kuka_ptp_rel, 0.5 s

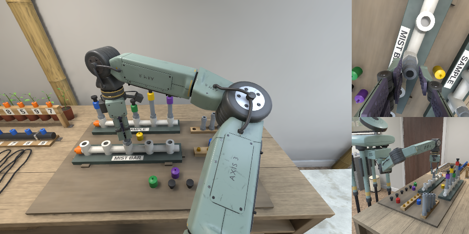R joints 32 114 -75 102 -63 99 144, 642 188 139, 0 0 -100, 93 36 0, 27. Torso joints 602. Base. Head 0 35. Camera 244 0 488, 82 0 -58, 0 -100 0

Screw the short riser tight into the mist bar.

PTP_REL {A1 0.11, A2 0.92, A3 1.07, A4 -1.43, A5 0.94, A6 1.36, A7 -1.49}
GRIP(31.2)
